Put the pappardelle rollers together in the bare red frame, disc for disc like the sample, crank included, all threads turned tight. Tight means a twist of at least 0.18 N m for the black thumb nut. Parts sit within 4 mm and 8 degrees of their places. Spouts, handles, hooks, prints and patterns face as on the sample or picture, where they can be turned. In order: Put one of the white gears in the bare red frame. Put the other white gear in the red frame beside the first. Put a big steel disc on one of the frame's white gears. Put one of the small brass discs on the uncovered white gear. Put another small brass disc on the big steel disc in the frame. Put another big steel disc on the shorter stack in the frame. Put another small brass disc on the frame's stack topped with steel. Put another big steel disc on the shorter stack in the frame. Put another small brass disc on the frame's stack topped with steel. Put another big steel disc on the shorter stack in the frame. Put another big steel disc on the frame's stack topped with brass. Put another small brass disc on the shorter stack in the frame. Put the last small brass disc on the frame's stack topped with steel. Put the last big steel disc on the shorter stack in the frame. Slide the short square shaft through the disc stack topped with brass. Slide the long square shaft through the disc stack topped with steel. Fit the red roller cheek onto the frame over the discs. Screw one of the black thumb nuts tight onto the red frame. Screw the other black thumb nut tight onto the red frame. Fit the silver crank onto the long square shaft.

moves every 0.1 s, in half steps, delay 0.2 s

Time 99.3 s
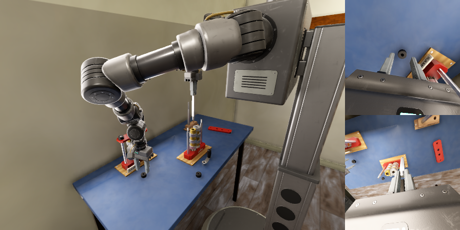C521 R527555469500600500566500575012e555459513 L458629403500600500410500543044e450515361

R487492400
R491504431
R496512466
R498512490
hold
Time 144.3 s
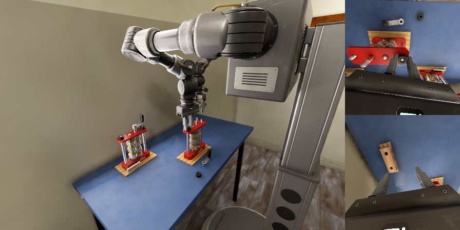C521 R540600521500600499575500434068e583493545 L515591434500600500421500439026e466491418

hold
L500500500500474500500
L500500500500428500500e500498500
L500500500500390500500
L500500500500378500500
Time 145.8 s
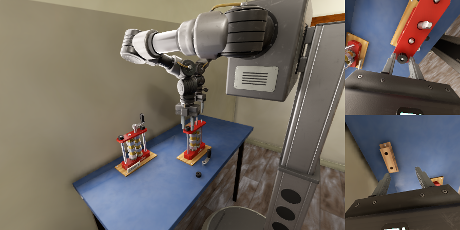C521 R540600521500600499575500434068e583493545 L515591434500600500595500467036e465493416

L500500500500374500500
L499500499500376500500
L500500500500374500500e501506499
L500500500499374501500
L500500500499374501500
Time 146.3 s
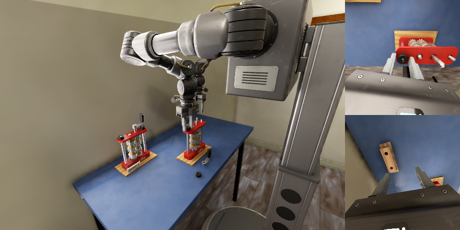C521 R540600521500600499575500434068e583493545 L515591434501600500566500575036e464495415

L500500500500374500500e499500499
L500500500500374500500
L500500500500372500500
L501500499500374500500
L501500499500376500500
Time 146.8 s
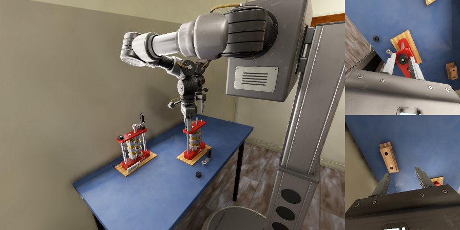C521 R540600521500600499575500434068e583493545 L515591434500600500474500597036e464495415

L500500500500402500500
L500500500500446500500
hold
hold
hold
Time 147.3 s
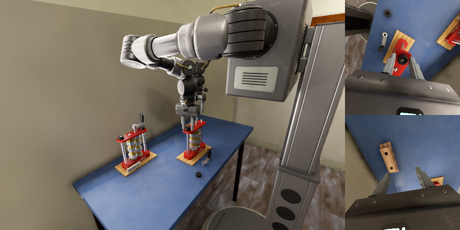C521 R540600521500600499575500434068e583493545 L515591434500600500409500541036e464497414

L500498500500500500480
hold
hold
hold
hold
hold
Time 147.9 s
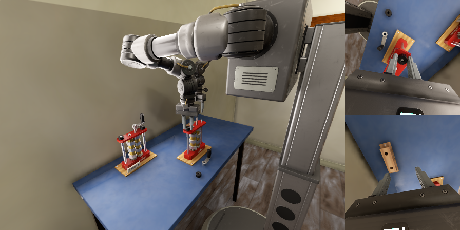C521 R540600521500600499575500434068e583493545 L515591434500600500408500540026e464497414

L501500499500526500500e500492503
L501500499500572500500
L501500499500610500500
L501500499500624500500
L501500499500626500500e502490504
L501500499500626500500
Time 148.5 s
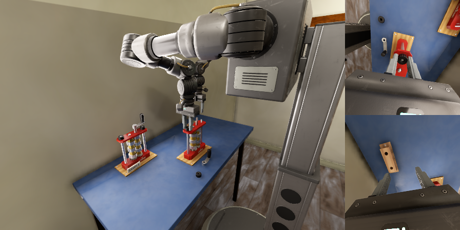C521 R540600521500600499575500434068e583493545 L515591434500600500441500580026e464496414

L503500497500626500500
L503500497500626500500
L503500497500628500500
L501500496500626500500e500492503
L501500496500626500500
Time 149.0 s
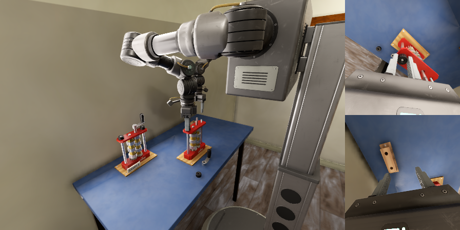C521 R540600521500600499575500434068e583493545 L515591435500600500543500590026e465495415

L501500496500626500500
L501500496500626500500
L501500496500626500500e502492504
L500500494500626500500
L500500494500626500500
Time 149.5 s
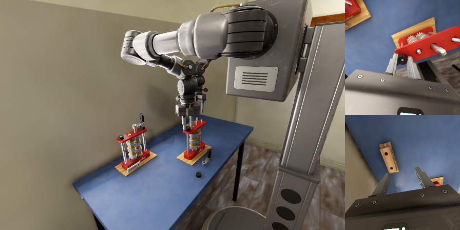C521 R540600521500600499575500434068e583493545 L515591435500600500599500515026e465494416

L500500494500626500500
Re500502500 L498500496500626500500e501492501
L498502496500626500500
L498502496500626500500
L498502496500626500500
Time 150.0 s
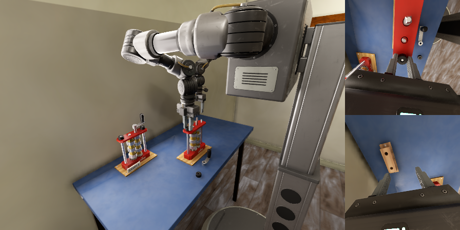C521 R540600521500600499575500434068e583494545 L515591435500600500559500419026e465492417

L498502496500626500500e502492504
L497502497500626500500
L497502497500626500500
L499502499500600500500
L499500499500554500500
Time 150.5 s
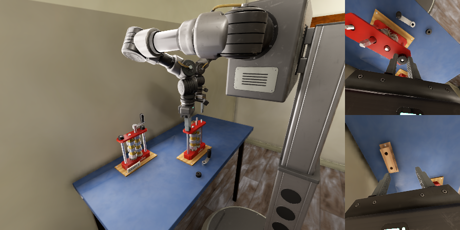C521 R540600521500600499575500434068e583494545 L515591434500600500456500410026e466491418

hold
hold
hold
L499500499500500500510
hold
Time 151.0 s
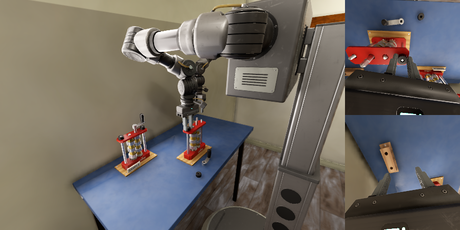C521 R540600521500600499575500434068e583494545 L515591434500600500421500439026e466491418

hold
hold
L500500500501474499500
Re500498500 L500500500500428500500e499500499
L501500499500390500500
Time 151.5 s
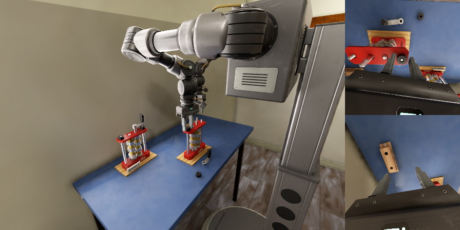C521 R540600521500600499575500434068e583494545 L515592434500600500422500438036e466491418

L501500499500376500500
L500502500500376500500e497506497
L500500500500374500500
L500500500500374500500
L500500500500374500500
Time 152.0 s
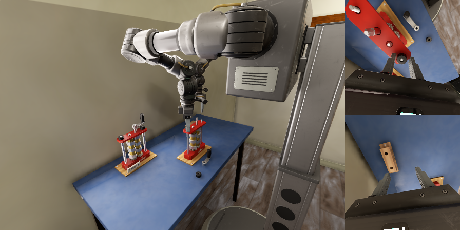C521 R540600521500600499575500434068e583494545 L515592434500600500504500400036e466492417

L500500500500374500500e503502500
L500500500500374500500
L500498500500374500500
L501500501500374500500
L501500499500374500500e504504501
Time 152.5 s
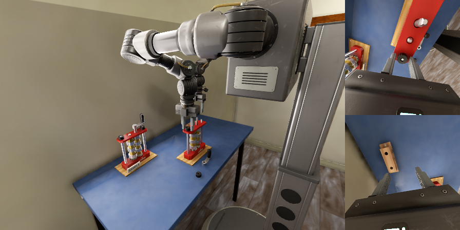C521 R540600521500600499575500434068e583494545 L515592434500600500590500457036e465493416

L500500500500374500500
L500498500500374500500
L500500500500374500500
L500500500499372501500
L500500500499374501500e500502503
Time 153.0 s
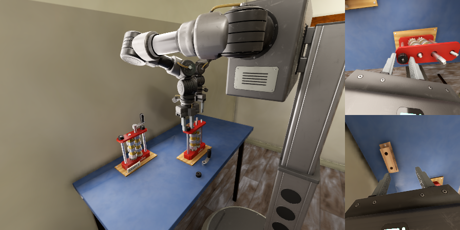C521 R540600521500600499575500434068e583494545 L515592434500600500580500560036e465494415

L500500500500374500500
L501500499500374500500
L501500499500374500500e497504497
L500500500500374500500
L500500500500374500500
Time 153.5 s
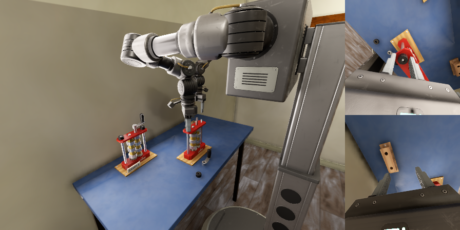C521 R540600521500600499575500434068e583494545 L515592434500600500484500599036e464496415

L500500500500374500500e497504497
L500500500500400500500
L500500500500448500500
L500500500500484500500
hold
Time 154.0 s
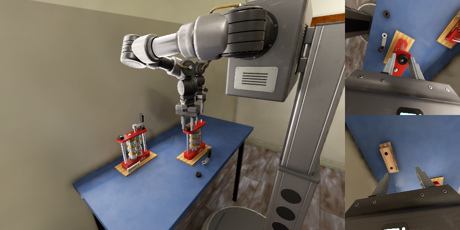C521 R540600521500600499575500434068e583494545 L515592434500600500409500542036e464497414

hold
L500500500500500500480
hold
hold
hold
hold
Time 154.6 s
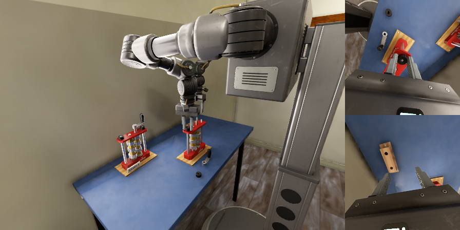C521 R540600521500600499575500434068e583494545 L515592434500600500408500539026e464497414

hold
L501498499500526500500
L501500499500572500500
L501500499500610500500e502490504
L501500499500624500500
L501500499500626500500
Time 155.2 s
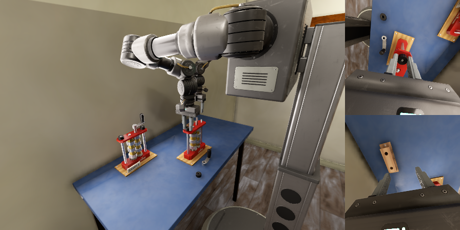C521 R540600521500600499575500434068e583494545 L515592434500600500425500566026e464497414

L501500499500626500500
L503500497500624500500
L503500497500626500500e502492504
L503500497500628500500
L501500496500626500500
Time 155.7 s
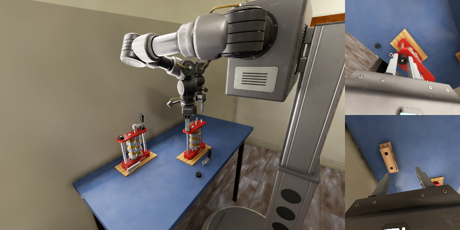C521 R540600521500600499575500434068e583494545 L515592435500600500533500594026e465495415

L501500496500626500500
L501500496500626500500e502490504
L501500496500626500500
L501500496500626500500
L500500494500626500500
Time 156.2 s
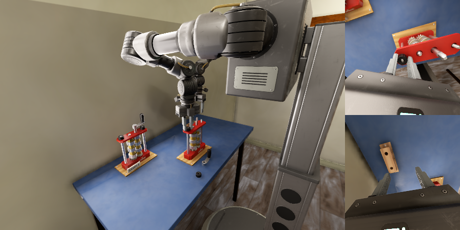C521 R540600521500600499575500434068e583494545 L515592435500600500597500526026e465494416

L500500494499626499500
L500500494499626499500e500492500
L498500496499626499500
L498500496499628499500
L498500496499626499500
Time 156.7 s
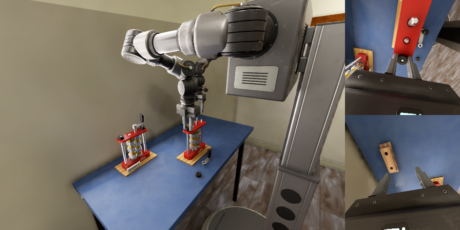C521 R540600521500600499575500434068e583494545 L515592435500600500568501426026e466493417

L498500496499626499500
Re499500499 L498500496500624500500e502490504
L497500497499626501500
L497500497499626501500
L499500499499602501500
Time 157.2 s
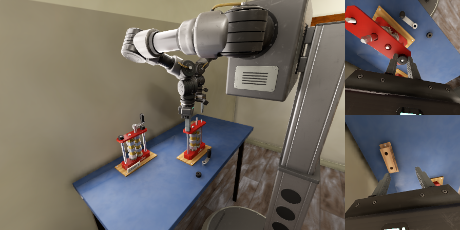C521 R540600521500600499575500434068e583494545 L515592434500600500467501406026e466492417

L499500499499554501500
L499500499500516500500
hold
hold
L499500499499500501510
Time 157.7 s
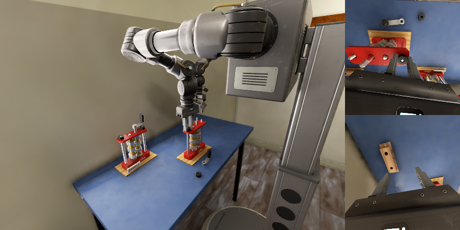C521 R540600521500600499575500434068e583493545 L515592434500600500421500438026e466491417

hold
hold
hold
L500498500500492500500
L500498500500452500500
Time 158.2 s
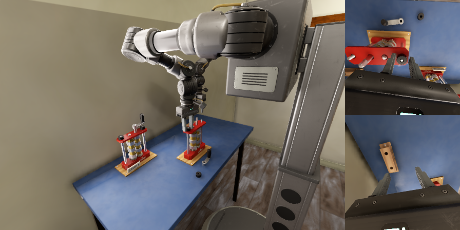C521 R540600521500600499575500434068e583493545 L515592434500600500421500439036e466491418

Re501500501 L501500499500406500500e499500499
L501502499500380500500
L500500500500374500500
L500500500500374500500
L500500500500374500500e500506497
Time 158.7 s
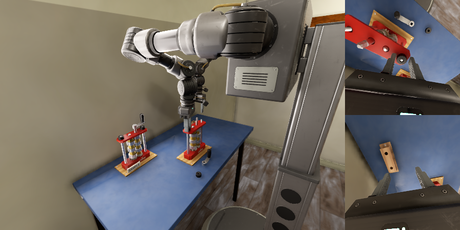C521 R540600521500600499575500434068e583494545 L515592434500600500473500404036e466491417

L500500500500374500500
L500498500500374500500
L500498500500374500500e497500497
L500500500500374500500
L500500500499376501500
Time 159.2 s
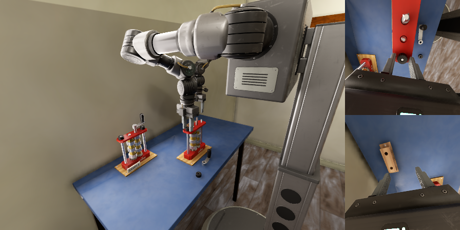C521 R540600521500600499575500434068e583494545 L515592434501600500580499440036e465493416

L501502499499374501500
L501500499500374500500
L500500500500374500500e497500497
L500498500500374500500
L500500500499374501500
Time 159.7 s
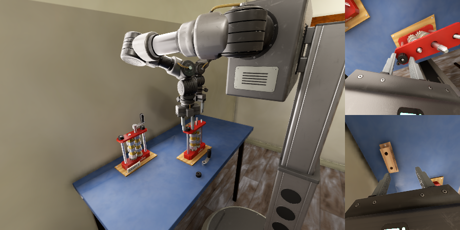C521 R540600521500600499575500434068e583494545 L515592434501600500595500532036e465495415

L501500499500376500500
L500500500500374500500
L500500500500374500500e499502499
L500500500499372501500
L500500500499374501500
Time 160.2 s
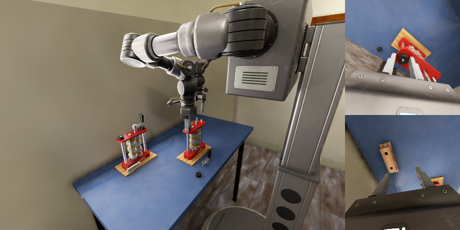C521 R540600521500600499575500434068e583493545 L515592434501600500516500599036e464496415

L500500500500374500500
L500500500500374500500e497502497
L500500500500380500500
L500500500500422500500
hold
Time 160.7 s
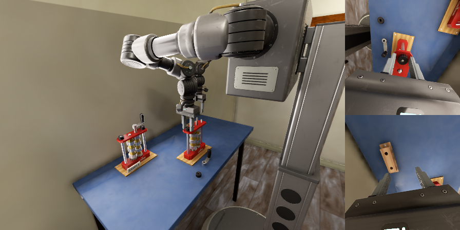C521 R540600521500600499575500434068e583494545 L515592434500600500420500560036e464497414

L500498500500494500500
hold
hold
L500500500500500500480
hold
hold
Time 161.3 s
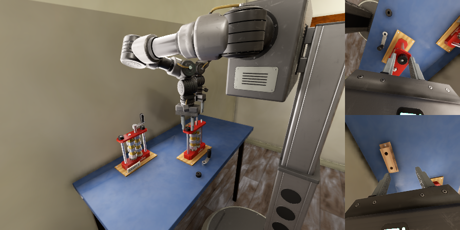C521 R540600521500600499575500434068e583494545 L515592434500600500408500539036e464497414

hold
L501500499500526500500
L501500499500574500500
L501500499500610500500
L501500499500624500500e502490504
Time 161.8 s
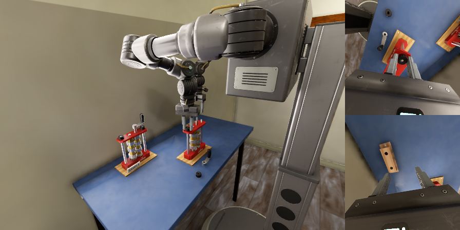C521 R540600521500600499575500434068e583494545 L515592434500600500410500544026e464497414

L501500499500626500500
L501500499500628500500
L503500497500626500500
L503500497500626500500e500494503
L503502497500626500500
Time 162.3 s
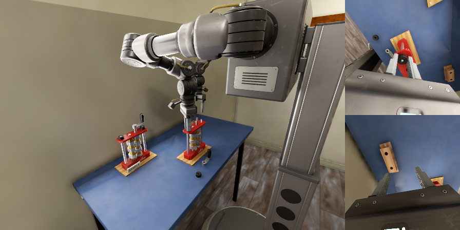C521 R540600521500600499575500434068e583494545 L515592434500600500501500600026e464496415

L501502496500628500500
L501502496500626500500e500492503
L501502496500626500500
L501502496500626500500
L501502496500626500500
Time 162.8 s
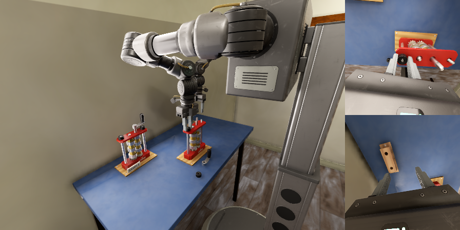C521 R540600521500600499575500434068e583493545 L515592435500600500583500555026e465494416

L500502494499626499500
L500502494499626499500e501492501
L500502494499626499500
L500502494500626500500
L498502496500628500500
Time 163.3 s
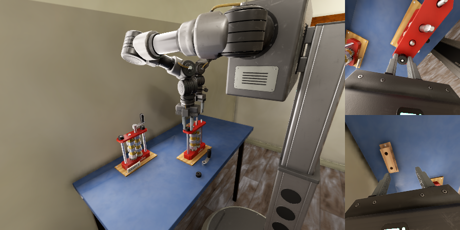C521 R540600521500600499575500434068e583494545 L515592435500600500588500452026e465493416

L498502496500628500500
Re501500501 L498502496499626501500e503492506
L498502496499624501500
L497502497499626501500
L497502497500626500500e502490504
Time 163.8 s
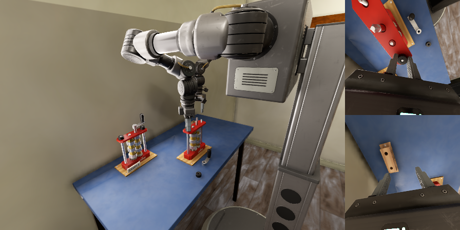C521 R540600521500600499575500434068e583494545 L515592434500600500499500400026e466492417

L497502497500600500500
L499502499500554500500
hold
hold
hold
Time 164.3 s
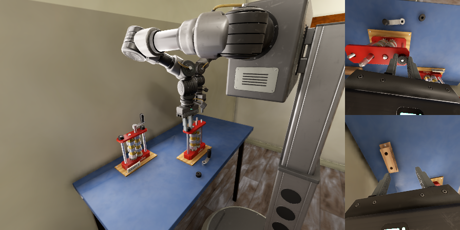C521 R540600521500600499575500434068e583494545 L515592434500600500422500437026e466490418

L499502499500500500510
hold
hold
hold
L500498500500490500500
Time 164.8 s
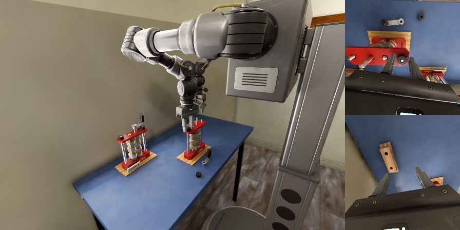C521 R540600521500600499575500434068e583494545 L515592434501600500421500439036e466490418

L500498500499450501500
L500500500499406501500
L500500500500380500500
L500500500501374501500
L501500499500376500500e499502499
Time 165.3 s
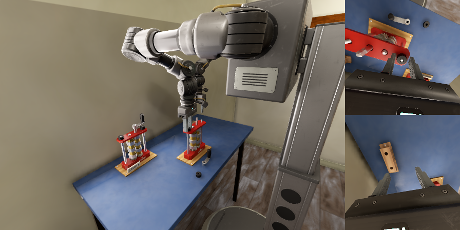C521 R540600521500600499575500434068e583494545 L515592434500600500463500407036e466492417

L501500499500374500500
L500500500500374500500
L500500500500376500500
L500500500500376500500
L500500500500374500500e504502501
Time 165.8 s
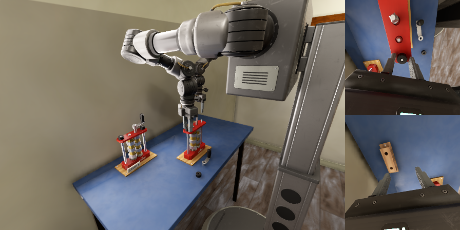C521 R540600521500600499575500434068e583493545 L515592434500600500556500417036e465493416

L500500500500374500500
L500498500500374500500
L501500499500374500500
L500500500499374501500
L500500500499374501500e500502503
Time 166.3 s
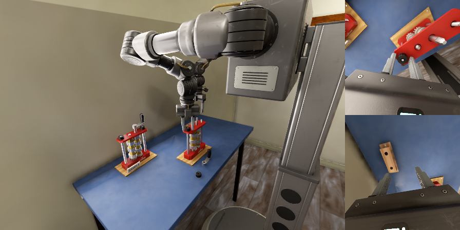C521 R540600521500600499575500434068e583493545 L515592434500600500598500521036e465495415

L500500500500374500500
L501500499500372500500
L500500500500374500500e499502499
L500500500500374500500
L500500500500376500500
